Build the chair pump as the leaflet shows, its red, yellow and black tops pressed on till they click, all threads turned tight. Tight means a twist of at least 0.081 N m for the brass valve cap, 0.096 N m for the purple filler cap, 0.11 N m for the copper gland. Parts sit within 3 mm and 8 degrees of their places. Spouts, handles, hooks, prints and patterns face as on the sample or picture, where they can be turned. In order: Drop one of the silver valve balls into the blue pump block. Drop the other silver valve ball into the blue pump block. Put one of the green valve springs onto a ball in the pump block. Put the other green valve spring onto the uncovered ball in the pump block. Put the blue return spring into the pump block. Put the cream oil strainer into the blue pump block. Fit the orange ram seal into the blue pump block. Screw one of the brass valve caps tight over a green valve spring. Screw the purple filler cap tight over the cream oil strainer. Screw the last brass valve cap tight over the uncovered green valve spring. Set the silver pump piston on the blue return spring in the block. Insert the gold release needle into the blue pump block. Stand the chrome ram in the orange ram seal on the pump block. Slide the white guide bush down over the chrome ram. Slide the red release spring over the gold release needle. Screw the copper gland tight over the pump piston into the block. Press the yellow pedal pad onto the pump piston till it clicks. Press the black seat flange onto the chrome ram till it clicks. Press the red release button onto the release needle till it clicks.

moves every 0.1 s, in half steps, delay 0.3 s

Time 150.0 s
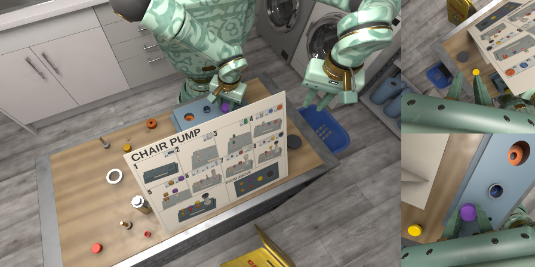C561 R518666368500600500410500543031e465563363 L570623336500600501407500536024e608587394

R502500500500520498500
hold
R502500500500504500500
hold
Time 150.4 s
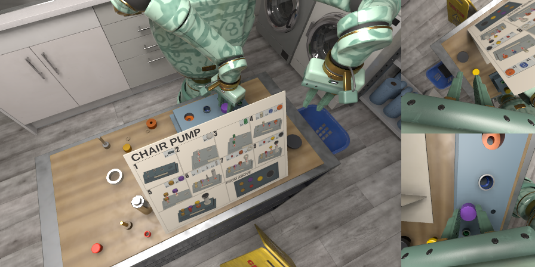C561 R518666368499600500434499575032e468559367 L570623336500600501407500536024e608587394

hold
R500500500500500500500
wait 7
R500500500500500500511
hold
hold
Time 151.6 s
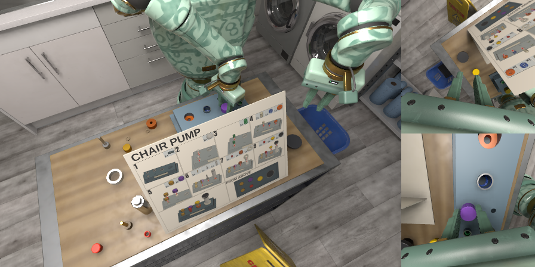C561 R518666368500600501436499577031e468559367 L570623336500600501407500536024e608587394

hold
hold
hold
R500486502500502500500
